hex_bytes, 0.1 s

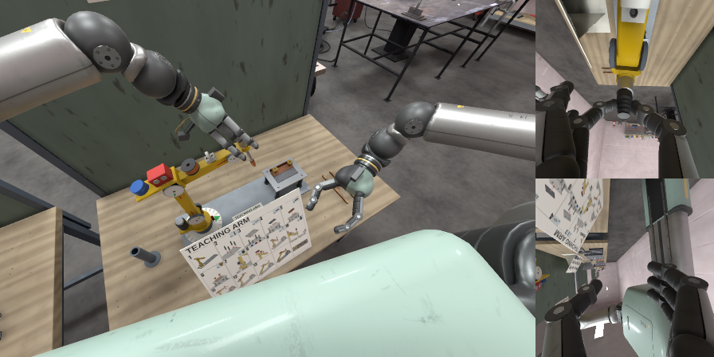R 143 451 193, -64 43 -64, 70 -2 -71, 66, tips 0 -43 145, 23 41 147, 0 41 147, -23 41 146. L -85 377 412, 54 81 24, -42 1 91, 13, tips 0 15 144, 23 -78 145, 0 -16 146, -23 -77 145. Base. Camera 835, 0 83 56, 100 0 0

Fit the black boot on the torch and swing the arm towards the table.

8038017FC8008008007958008008008008008008008008008008008007FF8407C07D97B17C0FF0800800800800800800800800800800800800800800800
